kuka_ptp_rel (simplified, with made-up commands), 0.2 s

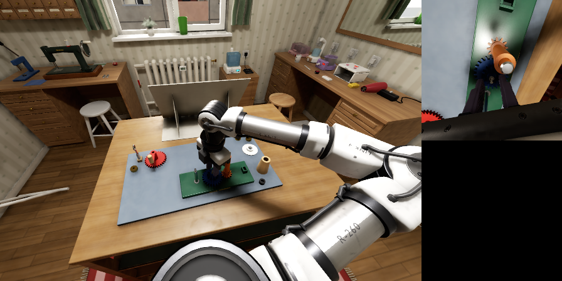R joints 70 104 -82 133 -74 87 115, 581 -7 83, 0 0 -100, -78 -63 0, 27. Torso joints 587. Base. Head 0 44. Camera 252 0 542, 72 0 -70, 0 -100 0

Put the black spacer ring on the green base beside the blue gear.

PTP_REL {A1 0.98, A2 1.06, A3 4.21, A4 -1.25, A5 3.63, A6 2.59, A7 -5.22}
GRIP(38.7)
